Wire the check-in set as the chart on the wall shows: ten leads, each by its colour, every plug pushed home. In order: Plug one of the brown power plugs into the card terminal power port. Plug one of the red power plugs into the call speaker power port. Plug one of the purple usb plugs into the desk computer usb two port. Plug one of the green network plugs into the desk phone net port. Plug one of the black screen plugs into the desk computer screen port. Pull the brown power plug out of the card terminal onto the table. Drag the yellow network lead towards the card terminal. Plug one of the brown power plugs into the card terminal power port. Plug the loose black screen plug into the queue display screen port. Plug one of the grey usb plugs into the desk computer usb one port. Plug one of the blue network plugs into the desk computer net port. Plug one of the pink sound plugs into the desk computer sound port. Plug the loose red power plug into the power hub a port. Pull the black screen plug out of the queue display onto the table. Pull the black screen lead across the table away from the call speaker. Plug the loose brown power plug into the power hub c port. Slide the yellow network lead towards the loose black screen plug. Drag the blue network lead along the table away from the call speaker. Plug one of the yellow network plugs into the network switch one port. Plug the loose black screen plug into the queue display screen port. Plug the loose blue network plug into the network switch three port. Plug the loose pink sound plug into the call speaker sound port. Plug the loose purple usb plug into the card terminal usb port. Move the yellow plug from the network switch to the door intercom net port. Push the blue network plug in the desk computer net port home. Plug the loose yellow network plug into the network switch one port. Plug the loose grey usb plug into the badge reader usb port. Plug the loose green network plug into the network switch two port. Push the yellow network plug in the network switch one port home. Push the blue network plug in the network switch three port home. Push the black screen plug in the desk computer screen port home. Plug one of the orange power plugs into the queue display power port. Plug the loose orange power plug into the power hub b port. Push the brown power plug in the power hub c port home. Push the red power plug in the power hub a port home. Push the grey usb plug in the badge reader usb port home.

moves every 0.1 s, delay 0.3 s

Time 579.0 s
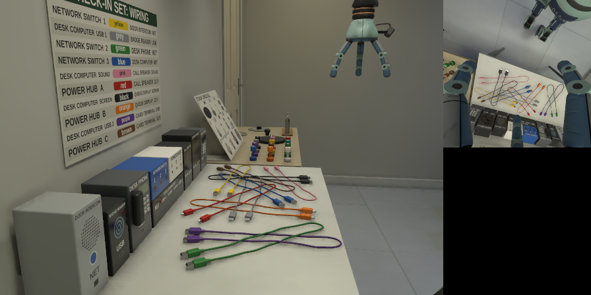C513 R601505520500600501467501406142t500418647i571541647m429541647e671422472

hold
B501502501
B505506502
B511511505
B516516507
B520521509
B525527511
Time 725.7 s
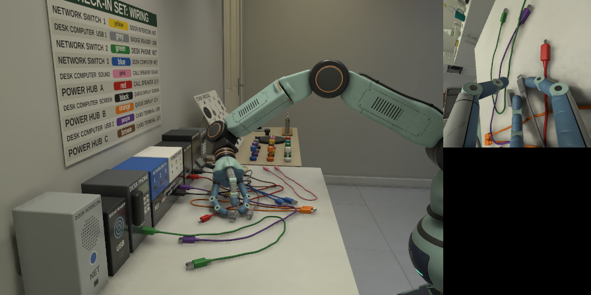C513 R506588464511559420492581558034t500475646i521513647m479512646e572509494

R500504500t500504500i495498500m504498500
R499505500t500504500i495498500m504498500
R500505500t500504500i495498500m504498500
R500505500t500504500i500502500m500502500
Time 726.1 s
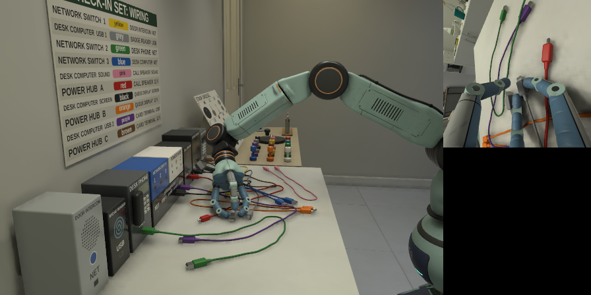C513 R506590463512559420491581558023t500480646i517509647m483509646e571510494

Rt500504500
R500504499t500504500
Rt500504500
Rt500504500
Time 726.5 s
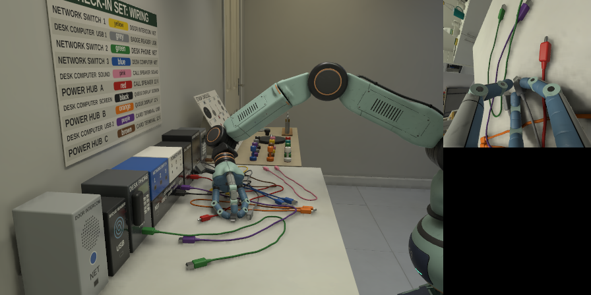C513 R506591463512559420491581558017t500485646i515505646m484505646e571510494

Rt500504500
Rt500504500
Rt500504500
Rt500503499i495502499m504502500
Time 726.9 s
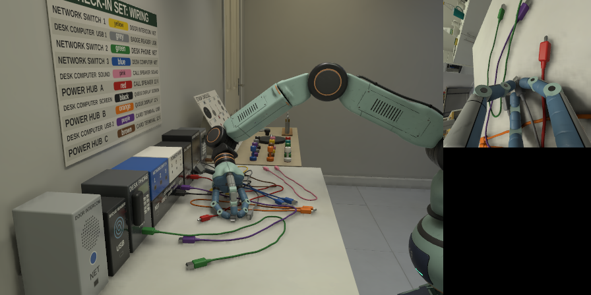C513 R506591463512559420491581558013t500490646i515504646m484505645e571510494

Rt500508496i488498496m511498497
Rt500512493i483494492m516495493
Rt500512493i482494491m517495492
Rt500512493
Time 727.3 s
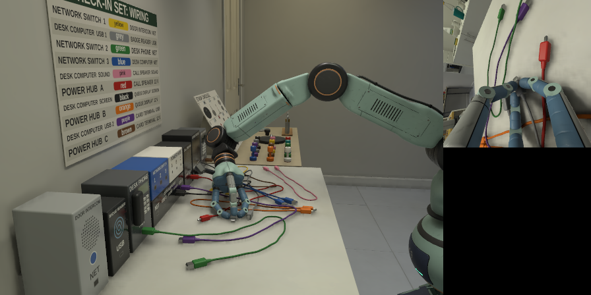C513 R506591463512559420491581558011t500492647i515504646m484505645e571510494

hold
R500500500
R500496500
R499488500501501499500
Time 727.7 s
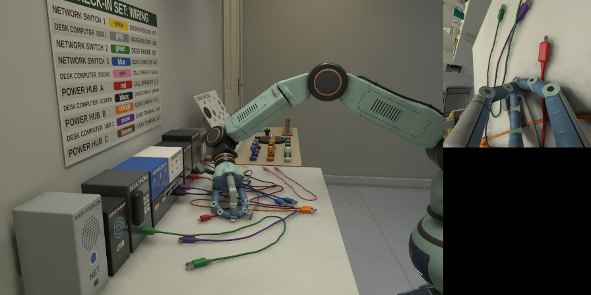C513 R506591463511559420491581558008t500493646i514504645m485504645e571510494

R497481500502503499500
R496481500506509499500
R496486499509515497500
R495488499511521497500
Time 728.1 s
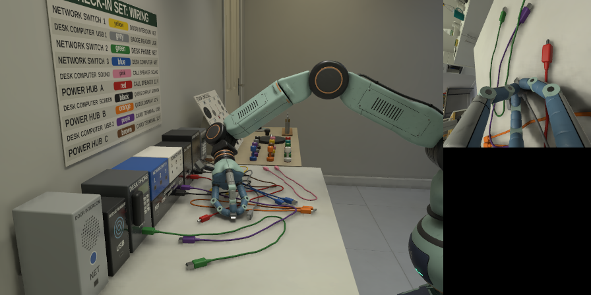C513 R505586463510560421493580560006t500497644i514505646m486506645e572507494

R493490499513524497500
R492492499513526497500
R491494499512528498500
R491496500510529499500
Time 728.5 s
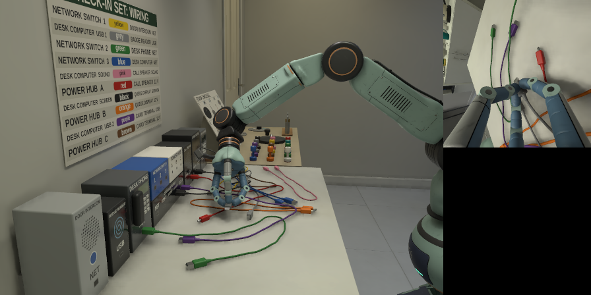C513 R502581463491572431516570570006t500497644i514505646m486506645e581494490

R490497499508529501500
R489499499507529502500
R488500499506530503500
R487501500504530505500
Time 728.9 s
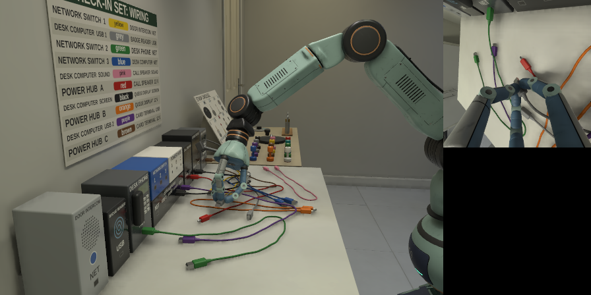C513 R497580464467580451547559566006t500497644i514505646m486506645e591484484

R487503500502529507500
R486505500501529508500
R486506500500528509500
R485506500498526511500
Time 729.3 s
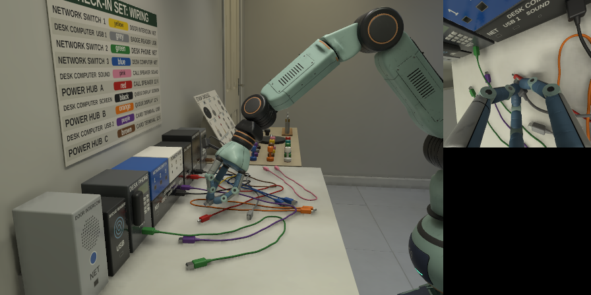C513 R491580464445579475567561543006t500497644i514505646m486506645e596479479

R484507500497525512500
R484507500496522513500
R485507500496519513500
R485507501497516512500
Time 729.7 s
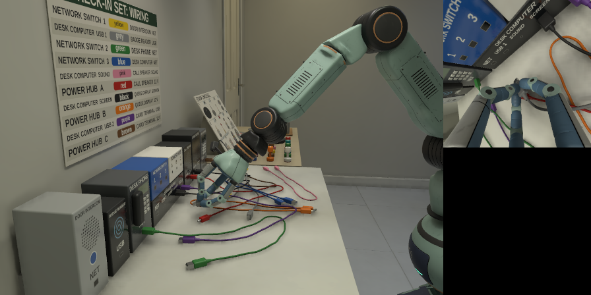C513 R484582465428569498568572512006t500497644i514505646m486506645e593481474

R485506501497513511500
R485505502498508507500
R484503502t500507496i482494490m514492492
R488502502
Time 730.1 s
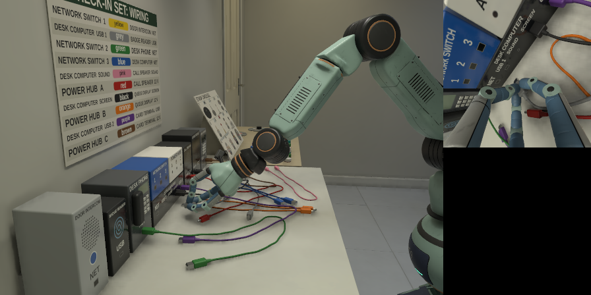C513 R476584466417555515554584491006t500498644i514504646m486506645e587487470

hold
hold
R500500500500500501500
hold
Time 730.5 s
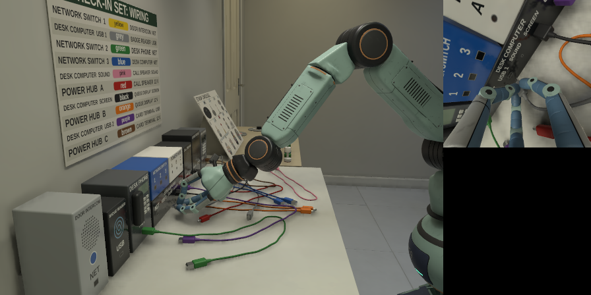C513 R472585467417554516553584491006t500498644i514505646m486506645e584490470

hold
hold
hold
hold
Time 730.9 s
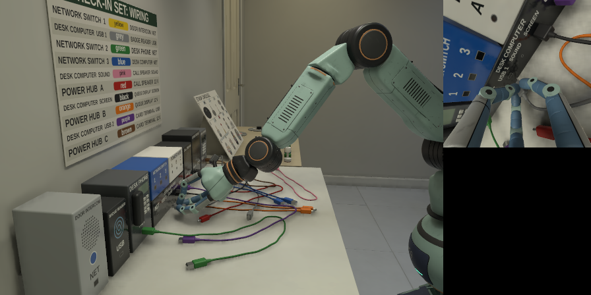C513 R472585467417553516552585491006t500498644i514505646m486506645e584490470

R498498501500499501500
R495497502500498502500
R493497502500498503500
R492499502
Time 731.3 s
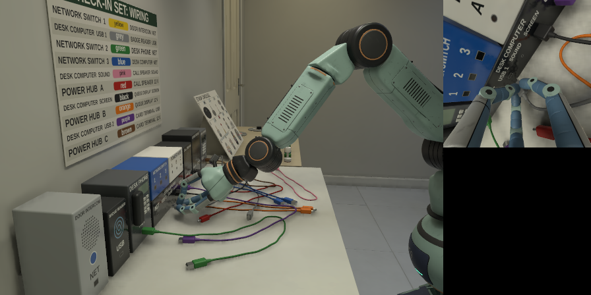C513 R472585467416553515552585491006t500498644i514505646m486506645e584490470

R494501501500499501500
R496502499
R496503498
R496503498
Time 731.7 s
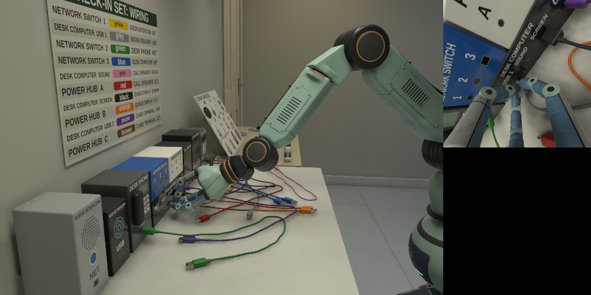C513 R469584468415550513550586492006t500498644i514505646m486505645e583491471

hold
R498500500
hold
R497500501
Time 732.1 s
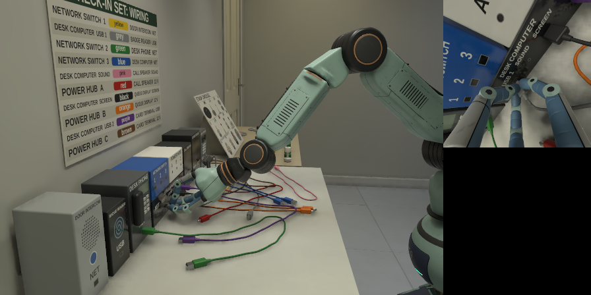C513 R467585467414550513550586492006t500498643i514505646m486505645e581492470

hold
Rt500505497i481494490m515494492
hold
hold
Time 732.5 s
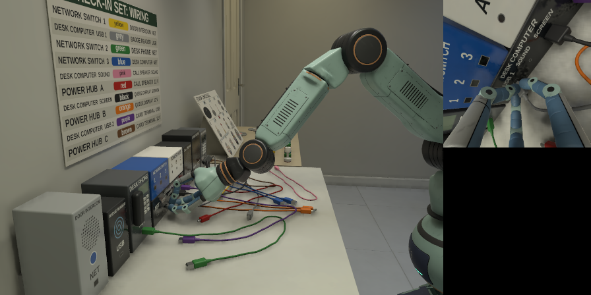C513 R467585468415550513550586492005t500498643i514505646m486505645e581492471

R497500500
R496500501
R495501501
R495501501
R495501501
hold
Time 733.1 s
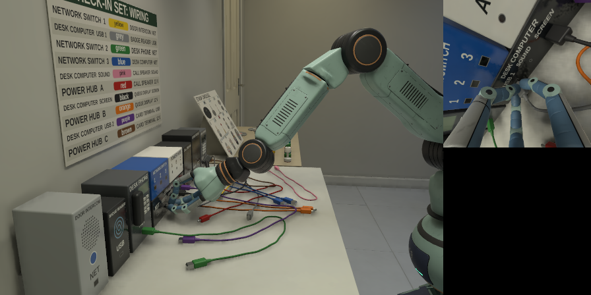C513 R466585468415550513550586492005t500498643i514506646m486505645e581493471

Rt500504498i482492490m516495492
hold
Rt500506497i479490487m519493490
R494500501t500511493i473487481m524490484
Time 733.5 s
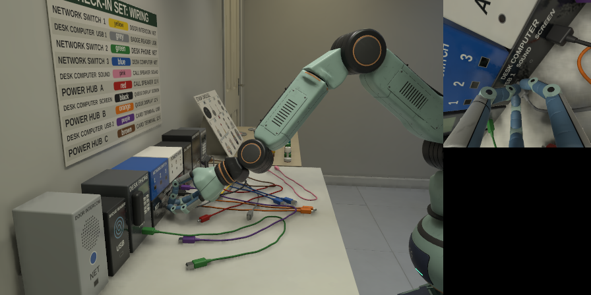C513 R466585468415550513550586492005t500499643i513506646m486505645e581493471

R493500501m525490484
R492501502i472486480
R491501502i473486481
R491501501m525489484
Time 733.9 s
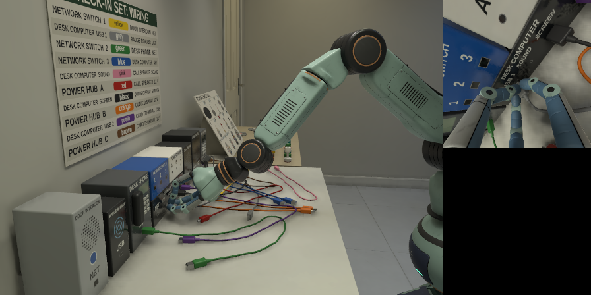C513 R466585468415551513550586492004t500500642i513506646m487506645e581493471

R493501501i472487480
hold
hold
R497501501
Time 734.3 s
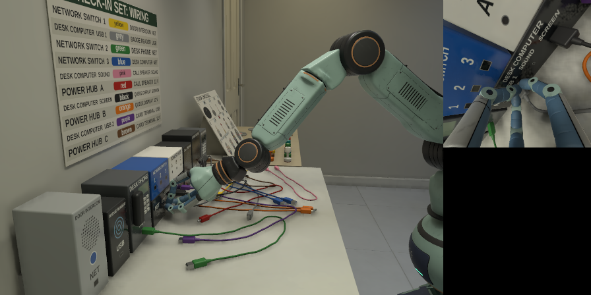C513 R464584468415551513550586492004t500500642i514505646m487506644e580494471

R500501500
R500501500
hold
Rt500509494m526491484
hold
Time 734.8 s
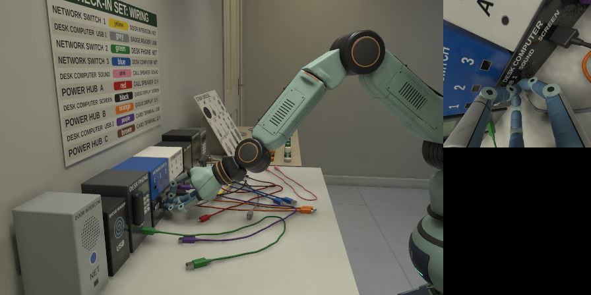C513 R464585468415550513550586492004t500500642i513505646m487505645e580493471

Rt500507496i478490486m520492489
Rt500502499i492497496m507497497
R500501500t500499500i501501500m499500500
Rt500497500i502502500m498502500
Rt500495500i504502500m496503500
Rt500480502i509507500m490508501
Rt500477503i508507500m490508501
Rt500485503i502504501m496504501
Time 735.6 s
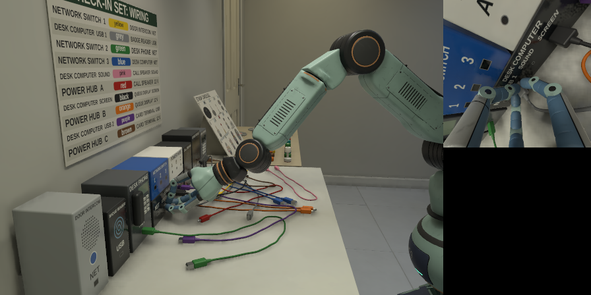C513 R465585468414550513550586492010t500496643i516506646m484507645e580493471

Rt500489504m502500501
Rt500489504i498500500
R499499500t500488505
R501499500t500486506
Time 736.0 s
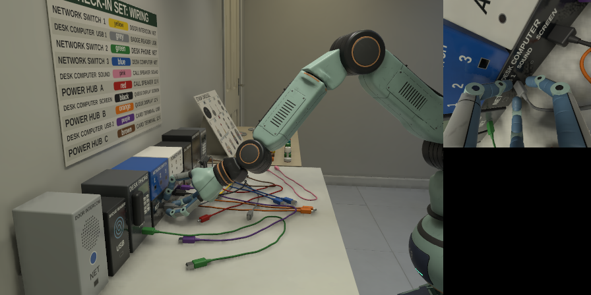C513 R465585468415550513550586492030t500483643i522512647m477513646e580493471

R503498500t500486506
R506495499t500486505
R508493498t500488503
R511490498t500491502
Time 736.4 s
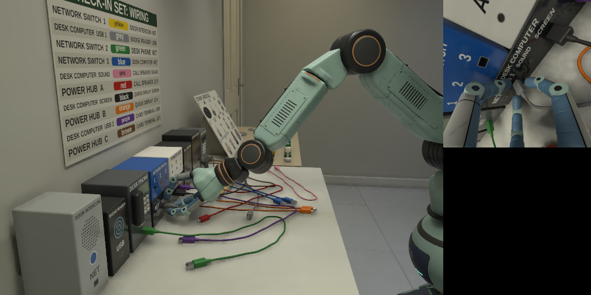C513 R466585468415550513550586492031t500478646i521512646m479512647e581493471

R514487498t500502499
R516485500502497497500t500512497i496497499m505497498
R517486502505492494500t500511498i498499501m502499500
R516487506507487490500t500508497i494497498m506496498
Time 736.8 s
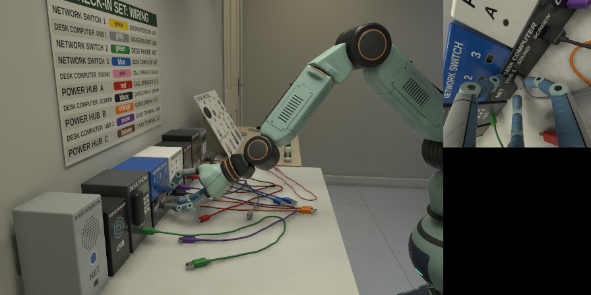C513 R471581467414550513549587492038t500467649i521512646m479512647e585488471

R516489510509482487500t500502499i499500500m501500500
R517490513510478485500i501501500m499501500
R519490515511476485500t500499501
R520491516510474486500m498501501
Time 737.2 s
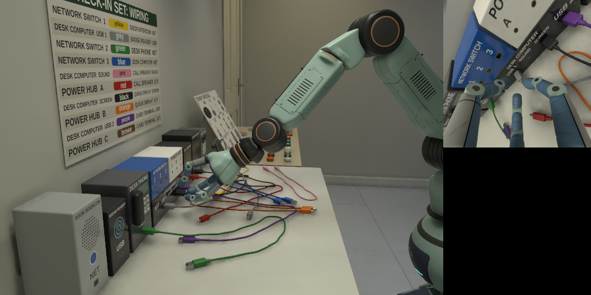C513 R479575469420560503560579511024t500479646i516510646m484509646e594481475

R521493516508473487500
R521494517506472488500
R522497517506472489500
R522499517504471490500
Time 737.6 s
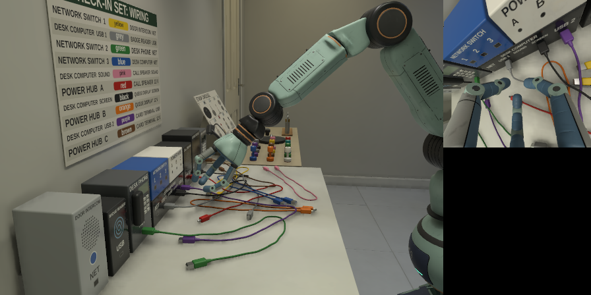C513 R488572475437576486564561547028t500478647i519511646m481511647e600476480

R523501517502471490500
R523503516500471490500
R523505515498471491500
R524506515495470491500
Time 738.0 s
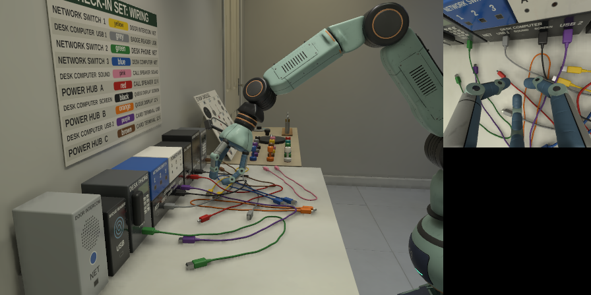C513 R499571482459586469545548575028t500478647i519511646m481511647e600477485

R525506515493470492500
R524507513491472493500
R524508512489472493500
R523508512487472494500
